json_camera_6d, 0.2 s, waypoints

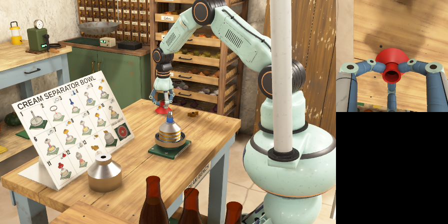R -21 -27 1688, 0 92 40, -70 28 -65, 28, tips 0 -22 131, 19 10 131, -19 11 131. Base. Camera 1480, 0 -92 -39
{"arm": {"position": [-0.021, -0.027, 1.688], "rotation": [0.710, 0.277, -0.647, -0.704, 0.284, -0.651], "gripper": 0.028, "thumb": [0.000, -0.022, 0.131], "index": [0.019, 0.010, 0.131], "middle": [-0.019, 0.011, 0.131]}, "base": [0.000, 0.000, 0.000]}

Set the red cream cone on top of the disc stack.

{"arm": {"position": [-0.020, -0.045, 1.669], "rotation": [0.710, 0.278, -0.647, -0.704, 0.284, -0.651], "gripper": 0.013, "thumb": [0.000, -0.015, 0.128], "index": [0.008, 0.004, 0.125], "middle": [-0.008, 0.005, 0.125]}, "base": [0.000, 0.000, 0.000]}
